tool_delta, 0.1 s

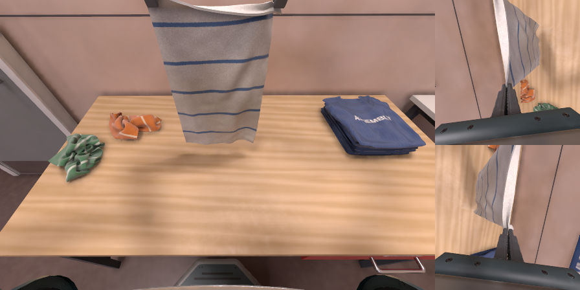R 130 87 466, 0 82 57, 1 -57 82, 3. L -136 84 464, 0 82 58, 0 58 -82, 3. Base. Head 0 50. Camera 1439, 0 77 64, 100 0 0

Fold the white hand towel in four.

R501500500500500500503 L499500500500500500499 B509482500
